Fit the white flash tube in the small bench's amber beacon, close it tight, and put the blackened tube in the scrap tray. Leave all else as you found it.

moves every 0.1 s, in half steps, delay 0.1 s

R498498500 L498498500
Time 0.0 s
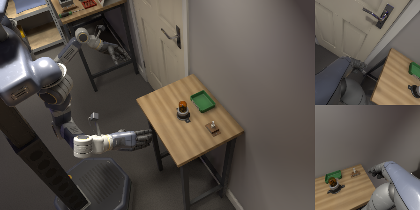C549 R450736415528568568596484477096t515488623i521606624m504606625r487607622l472604602e367745434 L424745538556561444463459417096t515512623i521394624m504394625r487393622l472396602e329747510

B503497495
B510488483
B518476467
B526465452
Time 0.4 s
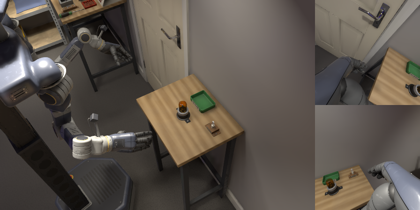C549 R451735411530568567595484474096t515488623i521606624m504606625r487607622l472604602e369745433 L430744535555561442460459418096t515512623i521394624m504394625r487393622l472396602e333747510

R515508492 B532458441
B535453436
B535453435
B532456439
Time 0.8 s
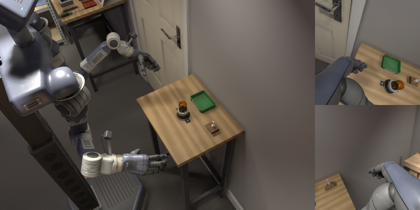C549 R468736385541568560589485457096t515488623i521606624m504606625r487607622l472604602e387746422 L469745510543561434446459427096t515512623i521394624m504394625r487393622l472396602e364747505

B527463447
B521472460
L490498502 B513483476
hold
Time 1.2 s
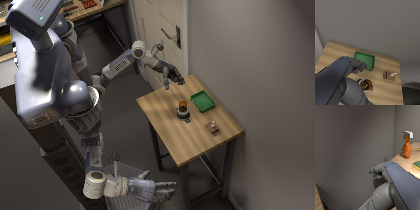C549 R474736361550568554582485444096t515488623i521606624m504606625r487607622l472604602e402745410 L494745485533562428436459435096t515512623i521394624m504394625r487393622l472396602e392747495

L493498509
hold
hold
hold
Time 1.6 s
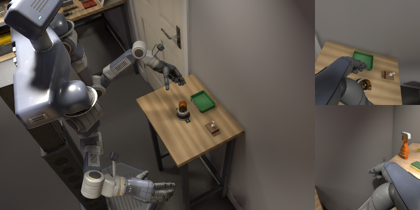C549 R473735362550568553581484444096t515488623i521606624m504606625r487607622l472604602e402745409 L492745486533561428435459436096t515512623i521394624m504394625r487393622l472396602e394747494

hold
hold
hold
hold
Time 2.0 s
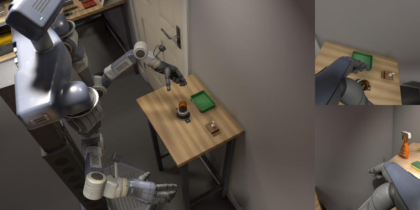C549 R474736361550568554581485444096t515488623i521606624m504606625r487607622l472604602e403745409 L494745485533561428435459436096t515512623i521394624m504394625r487393622l472396602e395747494

hold
hold
hold
hold
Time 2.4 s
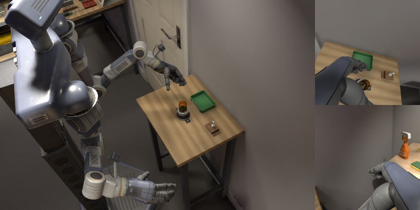C549 R474736361550568553581484444096t515488623i521606624m504606625r487607622l472604602e403745409 L494745485533561428435459436096t515512623i521394624m504394625r487393622l472396602e395747494

Re505508497 L498498500
hold
Re509512493 Le508508501
hold
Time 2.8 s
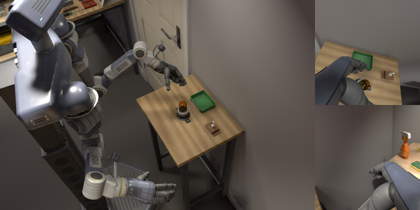C549 R474736361550568553581484444096t515488623i521606624m504606625r487607622l472604602e403747408 L494745485533561428435459436096t515512623i521394624m504394625r487393622l472396602e395748494

Re511516492 Le510510501
Re514518490
R498498500e516520488 Le512514502
Re516520488 Le512512502
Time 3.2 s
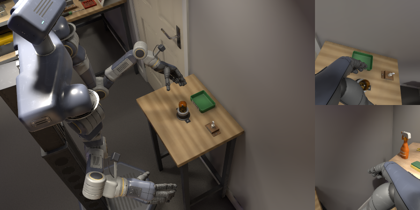C549 R474736361550568554581484444096t515488623i521606624m504606625r487607622l472604602e406750407 L494745485533561428435459436096t515512623i521394624m504394625r487393622l472396602e397750494

Re518520489 Le512514500
Re520522487 Le514514500
Re520522485 Le514514502
Re522522485 Le514514502
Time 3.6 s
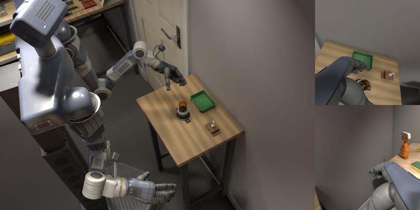C549 R474736361550568553581484444096t515488623i521606624m504606625r487607622l472604602e409754404 L494745485533561428435459436096t515512623i521394624m504394625r487393622l472396602e400753494

Re525524484 Le516514502
Re525524482 L498498500e516516502
Re527524480 Le516516502
Re527522480 Le518514501
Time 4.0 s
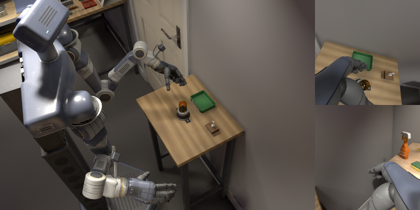C549 R474736361550568553581484444096t515488623i521606624m504606625r487607622l472604602e414759401 L494745485533561428435459436096t515512623i521394624m504394625r487393622l472396602e403756495

Re527522480 Le516514500
Re527520480 Le516514502
Re530520478 Le516514502
Re528518478 Le516514502
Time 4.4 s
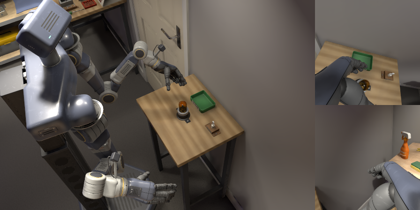C549 R474736361550568553581484444096t515488623i521606624m504606625r487607622l472604602e420764397 L494745485533561428435459436096t515512623i521394624m504394625r487393622l472396602e406760495

Re526516478 Le516512502
Re521516479 Le514512502
Re509516479 Le514510502
R498498502e497514479 Le514510502
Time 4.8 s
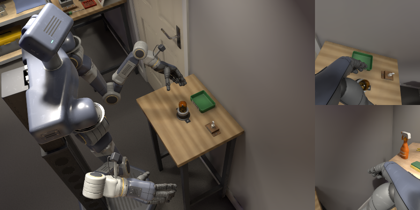C549 R474736361550568553581484444096t515488623i521606624m504606625r487607622l472604602e426768392 L494745485533561428435459436096t515512623i521394624m504394625r487393622l472396602e409763496

Re493514481 Le512508500
Re494512483
Re494510485
hold
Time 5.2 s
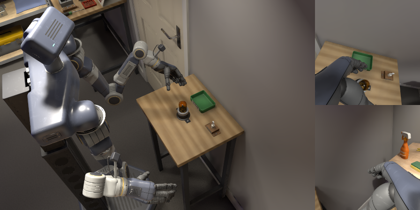C549 R474736361550568553581484444096t515488623i521606624m504606625r487607622l472604602e425771388 L494745485533561428435459436096t515512623i521394624m504394625r487393622l472396602e412765496

Re498508490 Le506506501
hold
Re498506490
R498500500
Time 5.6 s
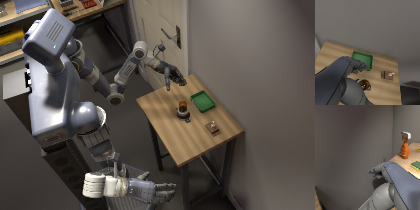C549 R474736362550568554581484444096t515488623i521606624m504606625r487607622l472604602e425772385 L494745485533561428435459436096t515512623i521394624m504394625r487393622l472396602e413766496

hold
hold
hold
L498504500504502501500t500494501i500506501m500507500r500507500l500505503
L500506500510504501500t500489501i500512501m500512500r500512500l500509505
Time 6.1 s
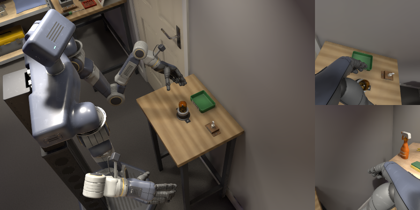C549 R474736361550568554581484444096t515488623i521606624m504606625r487607622l472604602e424773385 L494745485533561428435459436096t515512623i521394624m504394625r487393622l472396602e414766496

L504510499520508503500t500488501i500512501m500512500r500512500l500509504
L507516495527512506500t500495500i500504500m500505500r500505500l501504502
L507520493531514507500r500504500l501503501
L507520493533514507500t500490501i500505500m500503500l500502501
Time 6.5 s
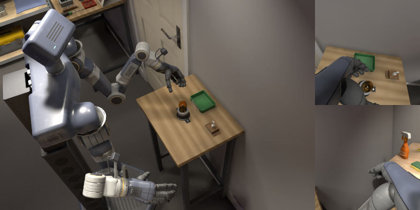C549 R474736361550568553581484444096t515488623i521606624m504606625r487607622l472604602e424773385 L495748485527571435433466435079t515500624i521407626m504406625r488406622l472405607e416765497

L505520495533514507500t500497500i500502500m500503500l499500500
L505518493534516505500t500490500i500504500m500503500l500501500
L507520493532516505500t500503499i500499500m500501500
L507520493531514507500
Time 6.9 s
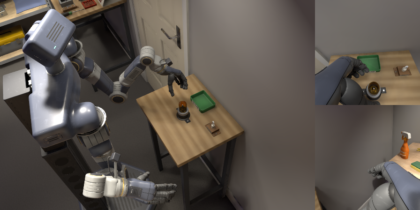C549 R474736361550568554581484444096t515488623i521606624m504606625r487607622l472604602e424773385 L496753484516587453427479436070t515494625i521409626m504409625r488408622l472406607e419763497

L507522493533514507500l500499500
L507522493534514505500
L505522493534514505500
L505522493531514507500
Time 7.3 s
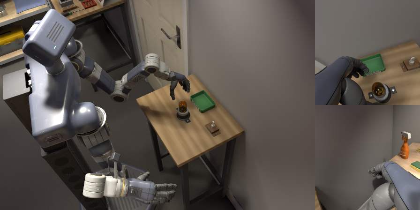C549 R474736361550568554581484444096t515488623i521606624m504606625r487607622l472604602e424773385 L498758483507597475421490440073t515497624i521409626m504409625r488408622l472406607e421762497

L505526493527518506500
L503532494524522504500
L500540498516526500500
L498546500508530499500
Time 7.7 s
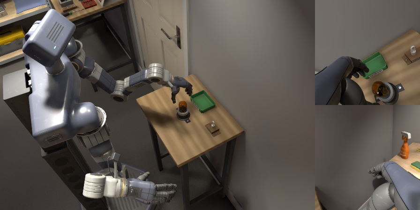C549 R474736361550568554581484444096t515488623i521606624m504606625r487607622l472604602e424773385 L499764482500600496413498450074t515497624i521409626m504409625r488408622l472406608e421762498

L498550500502534500500
L498552500500536500500
L498552502500536500500
L498552502500534498500
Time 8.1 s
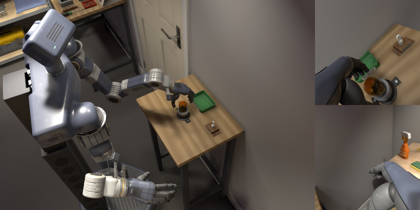C549 R474736361550568554581484444096t515488623i521606624m504606625r487607622l472604602e424773385 L500777482500600500403500477074t515497624i521409626m504409625r488408622l472406608e411767500

L498546502498530498500
L498538502498524500500
L498524502500516500500
L498514500500516500500
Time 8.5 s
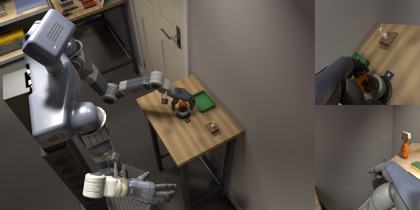C549 R474736361550568554581484444096t515488623i521606624m504606625r487607622l472604602e424773385 L500786482500600500400500496074t515497624i521409626m504409625r488408622l472406608e406769501

L498508500500542500500
L498502502500570500500
L498498502500582500500
L498498502500584500500
